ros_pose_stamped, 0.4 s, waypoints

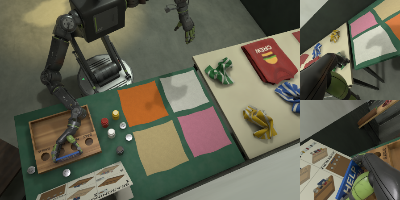R 657 -567 84, 94 -25 -22, -25 -97 2, 96, tips 15 -15 122, 21 110 122, 5 108 124, -12 107 122, -28 103 103. L 430 329 206, 0 0 -100, -100 0 0, 96, tips 15 12 123, 21 -106 124, 4 -106 125, -13 -107 122, -28 -104 102. Base. Camera 1006 -482 1216, -29 34 -89, 59 80 11
right_pose: {position: {x: 0.6569, y: -0.5672, z: 0.0837}, orientation: {x: 0.774, y: -0.091, z: 0.620, w: 0.087}}
right_gripper: {position: 0.0960}
right_thumb: {thumb_x: 0.0148, thumb_y: -0.0147, thumb_z: 0.1218}
right_index: {index_x: 0.0212, index_y: 0.1097, index_z: 0.1218}
right_middle: {middle_x: 0.0049, middle_y: 0.1083, middle_z: 0.1241}
right_ring: {ring_x: -0.0122, ring_y: 0.1072, ring_z: 0.1217}
right_little: {little_x: -0.0277, little_y: 0.1033, little_z: 0.1027}
left_pose: {position: {x: 0.4298, y: 0.3287, z: 0.2062}, orientation: {x: 0.707, y: -0.707, z: -0.001, w: 0.001}}
left_gripper: {position: 0.0960}
left_thumb: {thumb_x: 0.0151, thumb_y: 0.0120, thumb_z: 0.1231}
left_index: {index_x: 0.0211, index_y: -0.1057, index_z: 0.1242}
left_middle: {middle_x: 0.0040, middle_y: -0.1062, middle_z: 0.1253}
left_ring: {ring_x: -0.0125, ring_y: -0.1069, ring_z: 0.1216}
left_little: {little_x: -0.0281, little_y: -0.1044, little_z: 0.1022}
base: {forward: 0.0000, left: 0.0000, turn_left: 0.000}

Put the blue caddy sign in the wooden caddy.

right_pose: {position: {x: 0.6573, y: -0.5676, z: 0.0831}, orientation: {x: 0.774, y: -0.091, z: 0.621, w: 0.084}}
right_thumb: {thumb_x: 0.0156, thumb_y: -0.0260, thumb_z: 0.1152}
right_index: {index_x: 0.0212, index_y: 0.1221, index_z: 0.1137}
right_middle: {middle_x: 0.0049, middle_y: 0.1190, middle_z: 0.1181}
right_ring: {ring_x: -0.0121, ring_y: 0.1181, ring_z: 0.1157}
right_little: {little_x: -0.0277, little_y: 0.1124, little_z: 0.0958}
left_pose: {position: {x: 0.4302, y: 0.3287, z: 0.2060}, orientation: {x: 0.707, y: -0.707, z: -0.001, w: 0.000}}
